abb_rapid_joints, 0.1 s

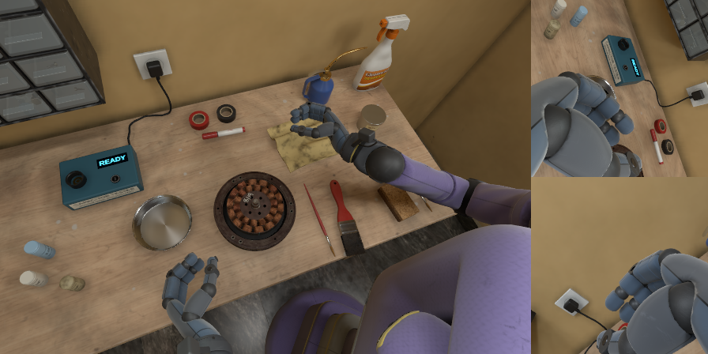R joints -4 33 0 133 -13 -57 135, 482 -358 268, 93 35 -14, 33 -93 -14, 19, tips 17 23 105, 26 58 106, 7 58 106. L joints 39 12 -32 115 35 -75 116, 507 -4 309, 16 -97 -20, -79 -24 56, 18, tips 16 -23 105, 26 -57 106, 7 -57 106. Torso joints 459. Camera 413 40 793, 13 -42 -90, -91 -42 7
T_ROB_R: MoveAbsJ [-3.7,32.6,-0.2,133.2,-12.9,-57.5,135.3], vmax, fine, tool0;
T_ROB_R: g_MoveTo 19.2;
T_ROB_R: Set_thumb [16.7,22.8,105.3];
T_ROB_R: Set_index [26.3,57.5,106.2];
T_ROB_R: Set_middle [7.2,57.5,106.2];
T_ROB_L: MoveAbsJ [38.9,12.2,-32.1,114.6,35.0,-74.6,116.4], vmax, fine, tool0;
T_ROB_L: g_MoveTo 18.5;
T_ROB_L: Set_thumb [16.4,-23.2,105.5];
T_ROB_L: Set_index [26.3,-57.3,106.3];
T_ROB_L: Set_middle [7.2,-57.3,106.3];
Set_torso [459.4];

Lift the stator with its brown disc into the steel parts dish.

T_ROB_R: MoveAbsJ [-2.8,40.1,0.8,132.5,2.3,-58.2,134.4], vmax, fine, tool0;
T_ROB_R: g_MoveTo 19.3;
T_ROB_R: Set_thumb [16.9,23.2,104.9];
T_ROB_R: Set_index [26.3,57.6,106.2];
T_ROB_R: Set_middle [7.2,57.6,106.2];
T_ROB_L: MoveAbsJ [41.3,12.0,-34.5,111.8,37.3,-76.6,122.4], vmax, fine, tool0;
T_ROB_L: g_MoveTo 19.0;
T_ROB_L: Set_thumb [16.5,-22.6,105.6];
T_ROB_L: Set_index [26.3,-57.4,106.9];
T_ROB_L: Set_middle [7.2,-57.4,106.9];
